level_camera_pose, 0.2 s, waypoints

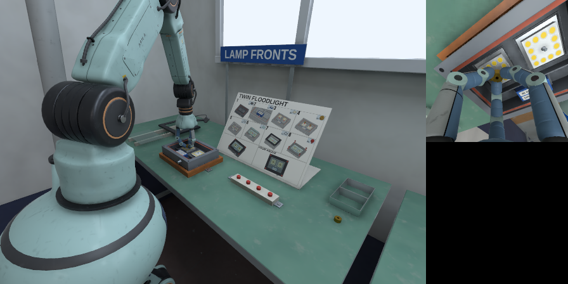R -119 394 843, 0 100 2, -36 1 -93, 11, tips 0 -13 146, 11 7 146, -13 7 146. Base. Camera 450, 0 41 91, 100 1 0
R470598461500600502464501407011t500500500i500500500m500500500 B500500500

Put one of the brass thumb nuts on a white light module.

R470599461500600502438501422000t500515492i483489489m520490488
